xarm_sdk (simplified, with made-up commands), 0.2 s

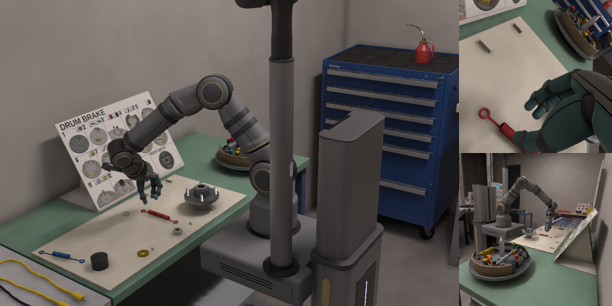R 447 83 924, 0 0 -100, 1 -100 0, 25, tips 13 20 105, 20 58 105, 5 58 105. Base. Camera -655 1144 1689, 55 -74 -38, -81 -59 -3
arm.set_servo_cartesian([446.5, 82.9, 924.3, 179.9, -0.1, 0.5])
arm.set_gripper_position(267)
arm.move_thumb(12.8, 20.4, 104.7)
arm.move_index(20.2, 58.4, 105.2)
arm.move_middle(5.3, 58.2, 105.4)
base.move(0.0, 0.0, 0.0)

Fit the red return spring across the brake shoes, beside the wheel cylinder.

arm.set_servo_cartesian([446.2, 83.0, 919.0, 180.0, 0.0, 0.5])
arm.move_thumb(12.8, 20.9, 105.1)
arm.move_index(20.6, 58.0, 105.4)
arm.move_middle(5.3, 58.4, 105.5)
base.move(0.0, -0.1, 0.0)
